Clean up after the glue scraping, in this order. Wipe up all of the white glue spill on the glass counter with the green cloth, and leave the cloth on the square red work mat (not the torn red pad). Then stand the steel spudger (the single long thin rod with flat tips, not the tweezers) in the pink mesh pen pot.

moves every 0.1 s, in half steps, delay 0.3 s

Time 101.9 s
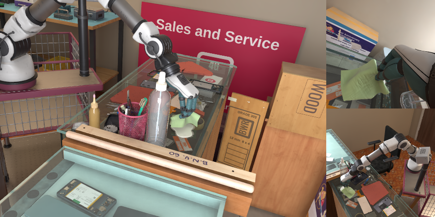C529 R531622467504600497581495442000t515540626i522552626m504548626r487547621e430531526

R503520483
R503518483
R500518482
R500518482
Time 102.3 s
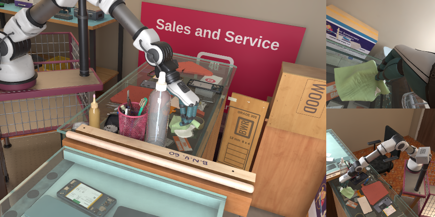C529 R532627463504600497581495442000t515540626i522552626m504548626r487547621e432534523

R501514484
R503510487
R501504493
hold
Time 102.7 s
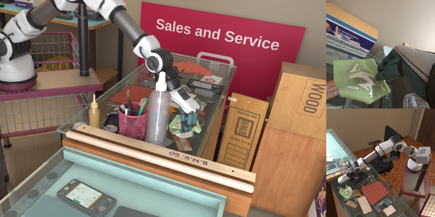C529 R532631460504600497581495442000t515540626i522552626m504548626r487547621e433537520

Rt501517495i498489496
Rt501519494i498488495m500495497
Rt501521493i498487495m500494497
Rt502523492i498486494
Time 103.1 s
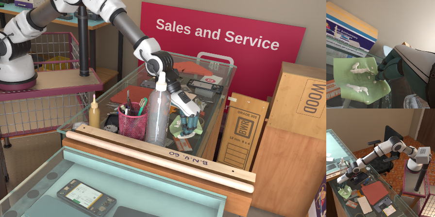C529 R532632459504600497581495442000t515540626i522552626m504548626r487547621e433538519

Rt502524492i498485494
R499498498t502525491m502493497
R501498488i499484494
R504498480
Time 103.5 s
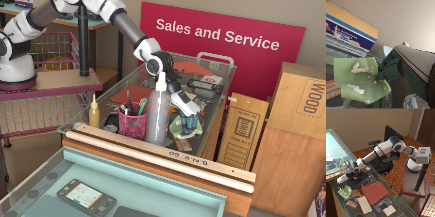C529 R532632459504600497581495442000t515540626i521552626m503548626r487547621e433538519

R513498491
R521498512t501523492i496487495m500494496
R517498530t501521493i496488496
R501498533t502523492i497487495
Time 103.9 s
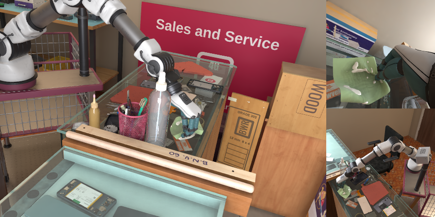C529 R534632456504600497581495442000t516540626i524551626m504548627r487547621e434540517

R482498527t503524491i498485494
R468498516t502523492i498487495
R461498502t502517495i499490496m501495498
R462498490t502519494i499488495
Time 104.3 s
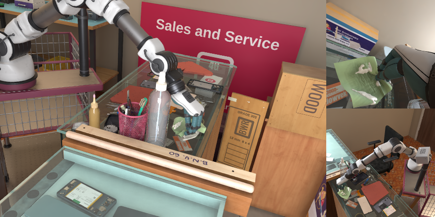C529 R535632461504600497581495442000t514540626i522552626m503548626r487547621e435539521

R476498478t501515496i498490497m501496498
R495498471
R517498480
R529498490
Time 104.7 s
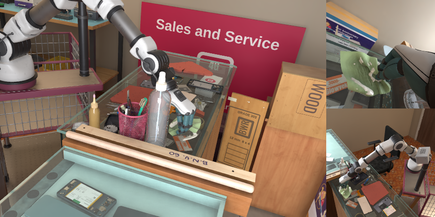C529 R528632460504600497581495442000t515541626i522553626m504549627r487547621e431535519

R538498508
R533498517t501515495i499489496m501495497
R519498529t501517495i499488496m501494497
R503498534t501515495
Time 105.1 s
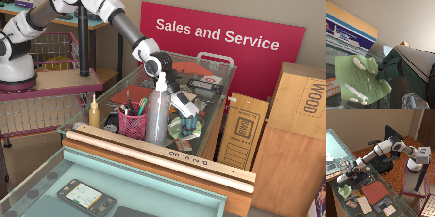C529 R533632457504600497581495442000t515541626i522553626m504549627r487547621e434539518

R483498529t501517494
R468498516t501516495m500495497
R459498503t501518494m500494497
R462498492t501520494i497488496
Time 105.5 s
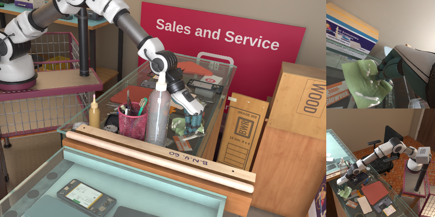C529 R535632463504600497581495442000t515540626i523552626m504549627r487547621e435539522

R476498478t501518495i497489496
R493498472t501520493i498488495
R513498478t501515496i499490497m501496498
R529498490t501515495i498489496m501495497
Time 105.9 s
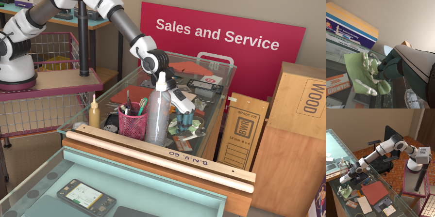C529 R528632461504600497581495442000t514540626i522552626m503549626r487547621e431534520

R537498506t501517494
R533498517t501515495
R520498528t502518495i499488496
R503498534t502516495i499490496
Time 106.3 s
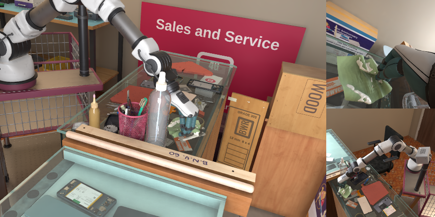C529 R533632458504600497581495442000t514540626i522552626m503549626r487547621e433539518

R486498529t502518495i498489496
R470498520t501515496i498490497
R461498502t501517495i498489496
R460498491t501515496i499490497m501495498
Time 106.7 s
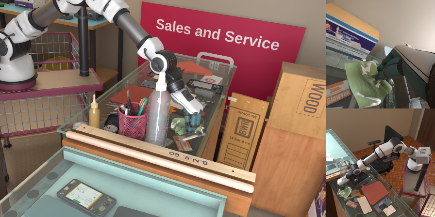C529 R534632464504600497581495442000t515540626i522552626m503549626r487547621e435538523

R473498478t501516495i498489496
R487498473t501515496
R496498479t501515495
Rt502517494m501494497
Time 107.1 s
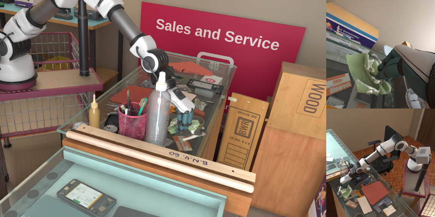C529 R528632462504600497581495442000t515541626i522552626m504549627r487547621e431534521

Rt501516495m501495497
Rt502518494
Rt502520494i499488495m500494497
Rt502521493i498487495
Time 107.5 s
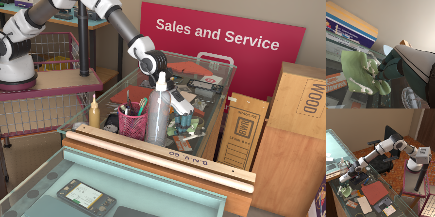C529 R527632460504600497581495442000t515540626i521552626m504549626r487547621e430534519

R498498501t502523492i498486494m501493496
R498496501t502524491i497484494m501492496
R503482505
R507466510t502521492i499485494m501493496
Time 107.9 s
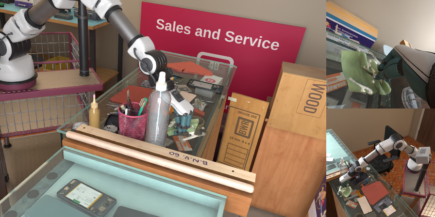C529 R527632460504600497581495442000t514541626i522553626m503549626r487547621e430534519

R513452513t502516495i502488496m502495498
R519446515t502514496i501489496
R524434517
R529426519
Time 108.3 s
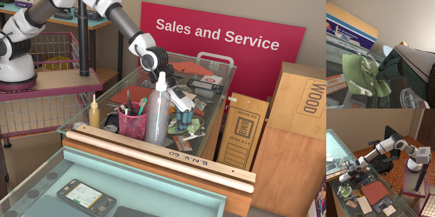C529 R529627461504600497581495442000t515541626i523552626m504549626r487547621e430533521

R532420520
R530424521
R524436517
R518450513
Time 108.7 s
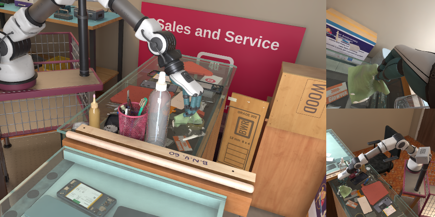C529 R535613465504600497581495442000t515540626i522552626m504548627r487547621e430531525

R510472506
hold
R498496501
R498496501
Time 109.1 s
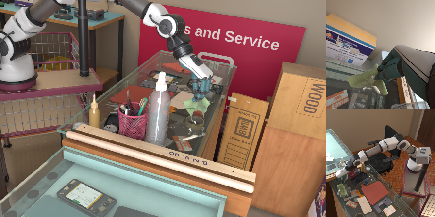C529 R539602467504600497581495442000t515540626i522552626m504548627r487547621e430531526

hold
hold
hold
R494518501496500502500
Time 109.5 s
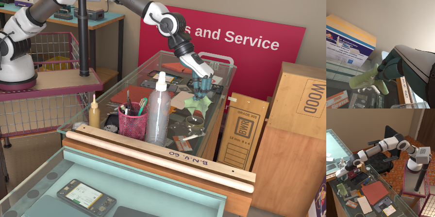C529 R539602467504600497581495442000t515540626i522552626m504548627r487547621e430531526

R488536499494500505500
R491542496494500505500
R494534492493500504500
R497526486493502504500
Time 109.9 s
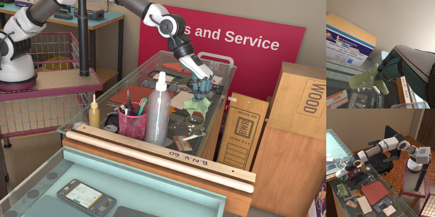C529 R538606467503600495581495442000t515540626i522552626m504548627r487547621e431532527

R498524483494502505500
R499522480496500504500
R499520480495500503500
R499520480495500503500
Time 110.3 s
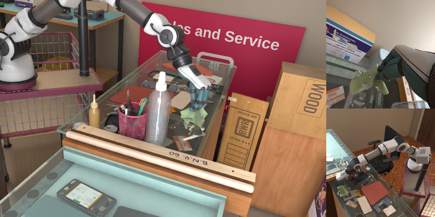C529 R538613464499600490581495442000t515540626i522552626m504548627r487547621e434535528

R500522482495500503500
R499520480495500503500
R499520480495500503500
R501520479495500503500
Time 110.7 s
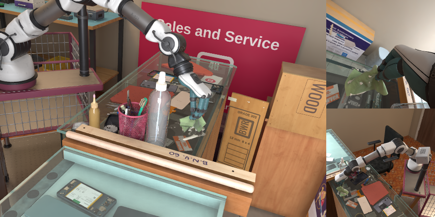C529 R538618459497599487581495442000t515540626i522552626m504548627r487547621e437539526

R501520479495502503500
R499524480496502504500
R500520482495500503500
R499522480493500504500
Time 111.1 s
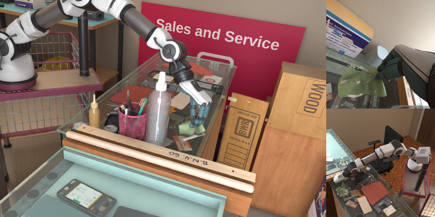C529 R538624454495598483581495442000t515540626i522552626m504548627r487547621e439544525

R500520482495500503500
R498518483496500502500
R496512484498500501500
R489508487
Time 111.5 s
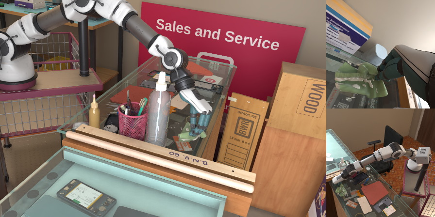C529 R538629450492598480581495442000t515540626i522552626m504548627r487547621e442548524

R480506487
R470502493
R465498502
R475498517e495482521
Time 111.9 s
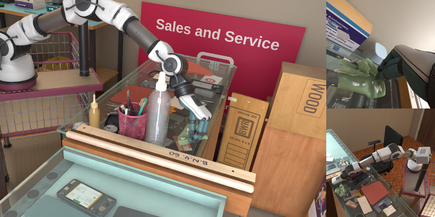C529 R536632447491597479581495442000t515540626i522552626m504548627r487547621e442549522

R493498526
R517498525t501516495
R528498515
R522498500
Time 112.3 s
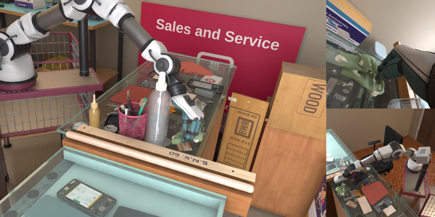C529 R532632449492597479581495442000t515540626i522552626m504548627r487547621e441545525

R507498487
R484498486
R468498494
R467498510t501518494i498489496m500495497
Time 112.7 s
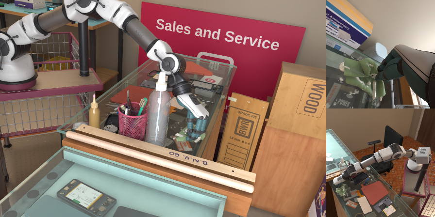C529 R536632449491597479581495442000t515540626i522552626m504548626r487547621e442549525

R477498521t501516495i498490496
R502498526t501518494i498489496
R523498520t501515496i499490497m500496498
R530498507
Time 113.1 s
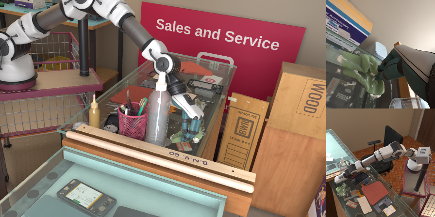C529 R531632450492597479581495442000t515540626i521552626m504548626r487547621e440544526

R521496494
R498496487t501517494i499489496
R474498488t501515496i499490497
R462498501t501516495i498490496
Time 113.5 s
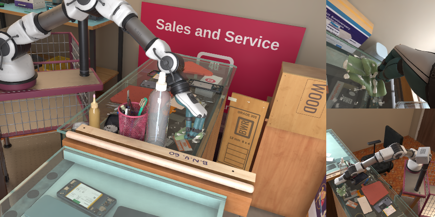C529 R536632452491597479581495442000t515540626i522552626m503548626r487547621e442548527

R467498514
R489496523t501516495m501495497
R514496524t501514495i498489496
R529492519t501514496m501495498
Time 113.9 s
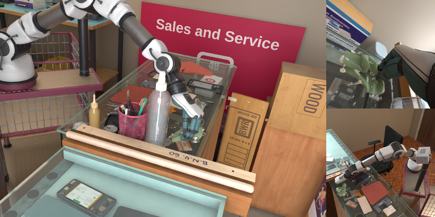C529 R531632452492597479581495442000t515541626i522553626m503549627r487547621e440543528

R533484513
R525470505
R520456504
R517436503
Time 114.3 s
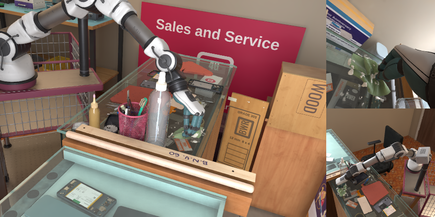C529 R535631455491597479581495442000t515541626i521553626m504549627r487547621e442545530

R518424505
R521412505
R522410505
R519422506
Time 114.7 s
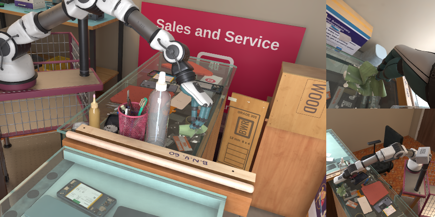C529 R540619456491597479581495442000t515541626i521553626m504549627r487547621e441545529

R513440505
R506464504
R500486500
hold
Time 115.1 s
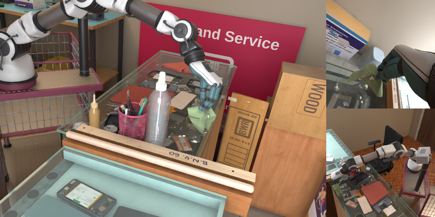C529 R544604457491597479581495442000t515541626i521553626m504549627r487547621e440544527

hold
hold
hold
hold
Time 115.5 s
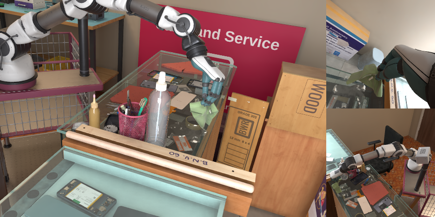C529 R544602457491597479581495442000t515541626i521553626m504549627r487547621e440545527

R498498501
hold
hold
R496496502
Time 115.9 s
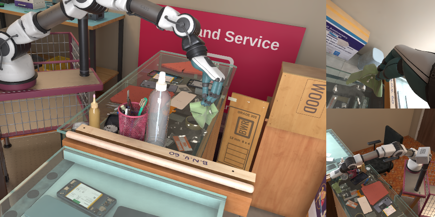C529 R544603457491597479581495442000t515541626i521553626m504549627r487547621e440545527

hold
hold
hold
R496498504
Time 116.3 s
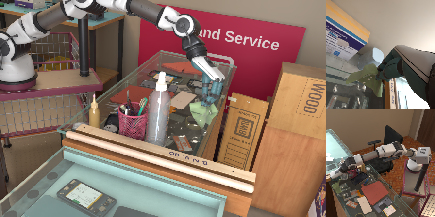C529 R544603457491597479581495442000t515541626i521553626m504549627r487547621e440544527

R484504521502500499500
R471512541504500498500
R461518553504500496500
R460528554504500496500
